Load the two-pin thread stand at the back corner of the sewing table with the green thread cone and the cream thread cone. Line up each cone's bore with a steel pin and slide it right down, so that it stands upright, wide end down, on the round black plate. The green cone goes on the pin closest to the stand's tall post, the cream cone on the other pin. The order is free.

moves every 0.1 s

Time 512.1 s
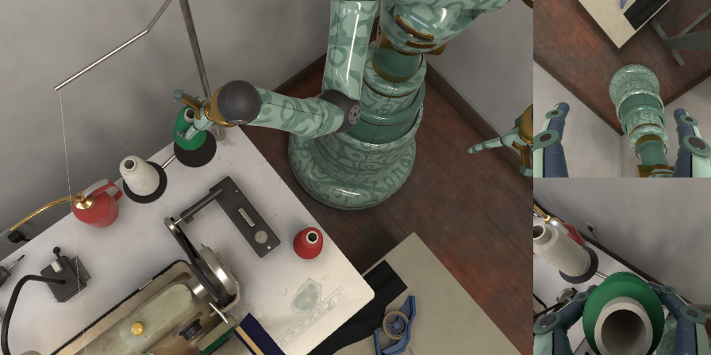C573 R464693334439578515523500597036t500477595i500524596e535700345 L606695322500600500401500510083t500550596i500451597e666663340

hold
hold
R501504502500500498500
R500510503499500495500
R496515503498500490500
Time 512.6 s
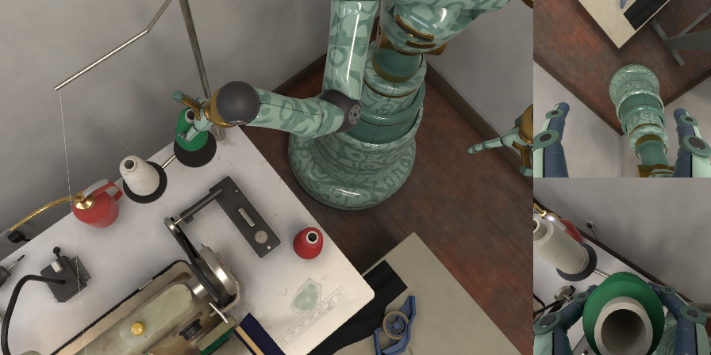C573 R464695334441580514523499597036t500477595i500524596e535701345 L606695322500600500401500510083t500550596i500451597e666663340

R492517502498500487500e493491494
R493519502499500489500e498490494
R496518502499500493500e501496498
R498515502
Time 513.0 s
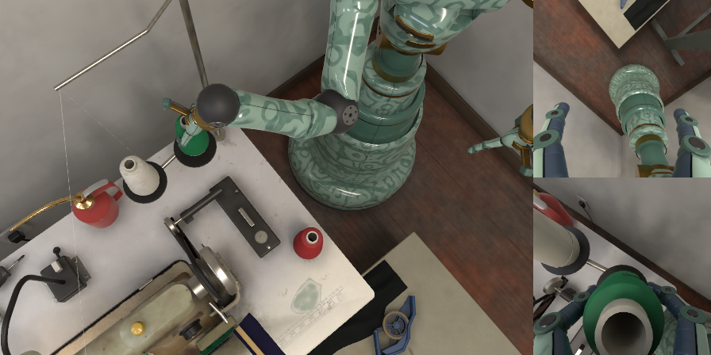C573 R462704335454588513523498597036t500477595i500524596e533698344 L606695322500600500401500510083t500550596i500451597e666663340

R499511501
R500507501
R501504501
R501502501
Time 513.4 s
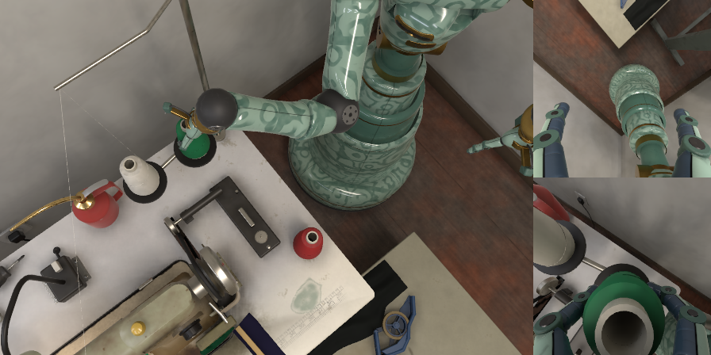C573 R461707335455588513523498597036t500477595i500524596e534699345 L606695322500600500401500510083t500550596i500451597e666663340

hold
hold
hold
R499499501
hold
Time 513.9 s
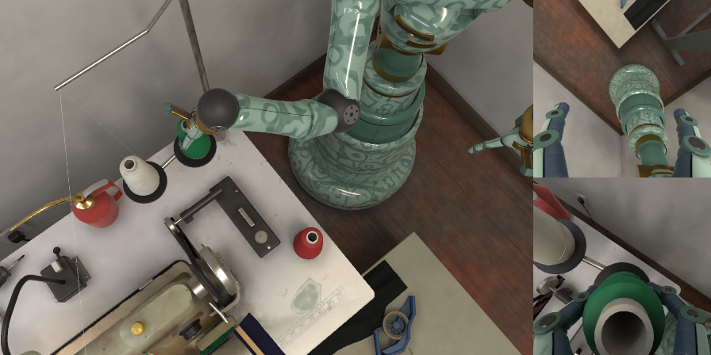C573 R462707335455588513523498597036t500477595i500524596e534699345 L607696322500600500401500510083t500550596i500451597e666663340

hold
hold
R500499501
hold
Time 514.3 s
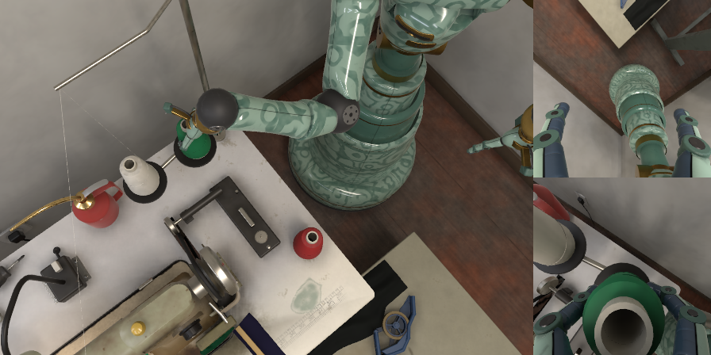C573 R462707335455588513523498597036t500477595i500524596e534699345 L606695322500600500401500510083t500550596i500451597e666663340

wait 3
Rt500516496i500476493
Rt500501500i500499500
Rt500498500i500502500
Rt500496500i500503500
Rt500490500i500509500
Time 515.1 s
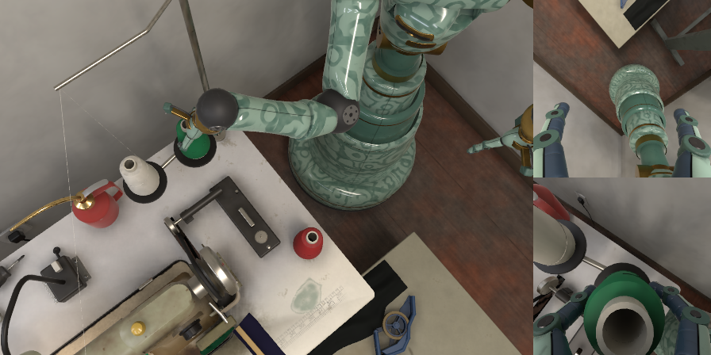C573 R462707335455588513523498597042t500474596i500527596e534699345 L606695322500600500401500510083t500550596i500451597e666663340

Rt500489500i500510500
Rt500493500i500507500
hold
Rt500500501
hold
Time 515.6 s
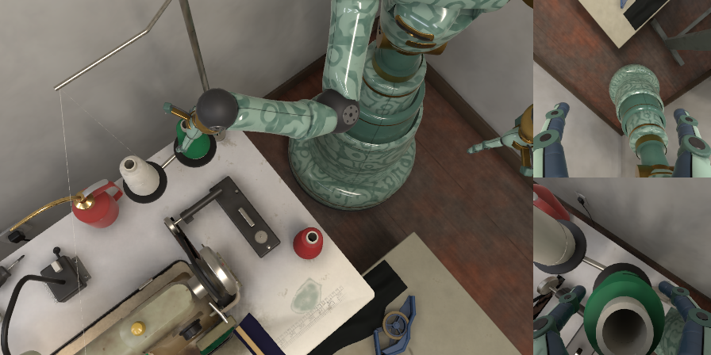C573 R461707335455588513523498597061t500464596i500536597e534699345 L606695322500600500401500510083t500550596i500451597e666663340

R502497501
R507493499
R515485497500501500500
R523477495
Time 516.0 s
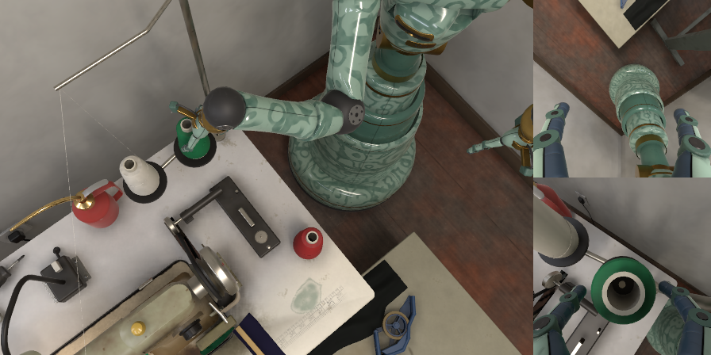C573 R466703334455588513523498597061t500464597i500536597e536698344 L606695322500600500401500510083t500550596i500451597e666663340

R528473493499502500500
R529474493498503500500
R525479494
R518486496499502500500
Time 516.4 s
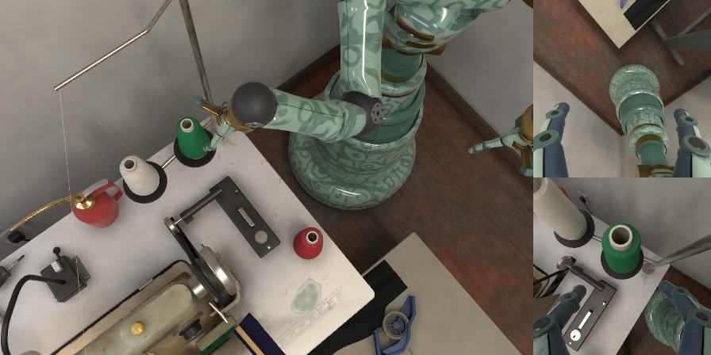C573 R478693330455588513526499597061t500464597i500536597e543693341 L607695322500600500401500510083t500550596i500451597e666663340

R510492498
R504496500
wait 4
R499500501
hold
R499500502
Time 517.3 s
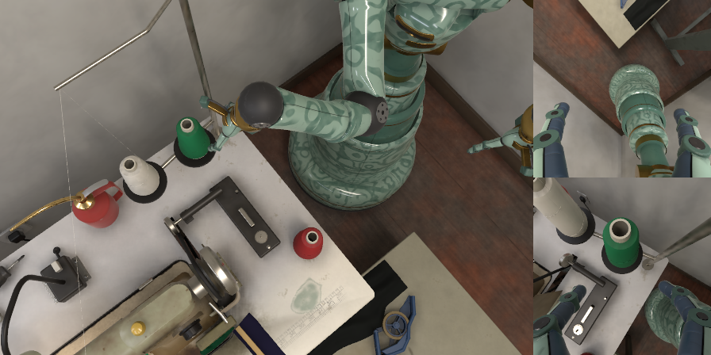C573 R479692330455588513527500596061t500464597i500536597e545692341 L606695322500600500401500510083t500550596i500451597e666663340

hold
hold
hold
hold
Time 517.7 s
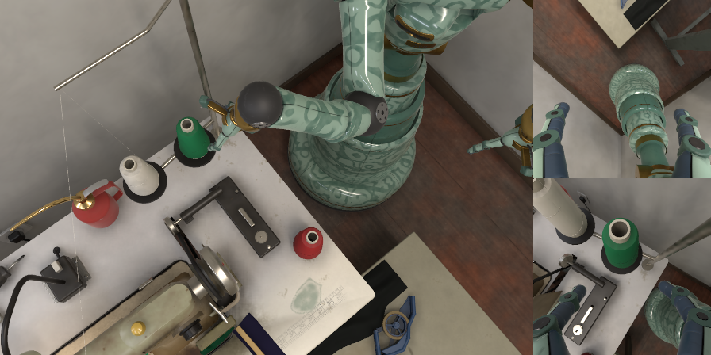C573 R479692330455588513527500596061t500464597i500536597e545692341 L606695322500600500401500510083t500550596i500451597e666663340

hold
hold
hold
hold
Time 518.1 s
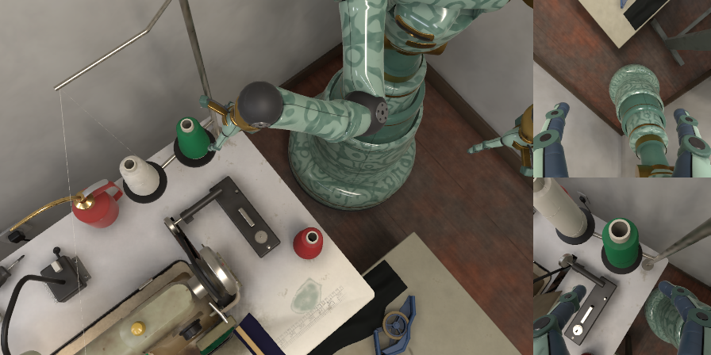C573 R479692330455588513527500596061t500464597i500536597e545692341 L606695322500600500401500510083t500550596i500451597e666663340

done
